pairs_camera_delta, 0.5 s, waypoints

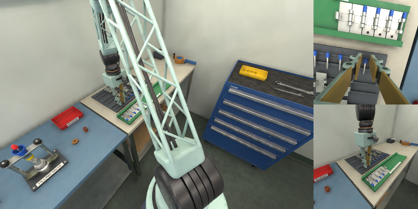R -263 -28 986, 1 72 70, -56 58 -59, 26. Camera 726, 0 -72 -70

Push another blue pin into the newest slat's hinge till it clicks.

position x=+0 y=+15 z=+15 rotation rx=+0.0 ry=-0.3 rz=+0.0 grip=-26
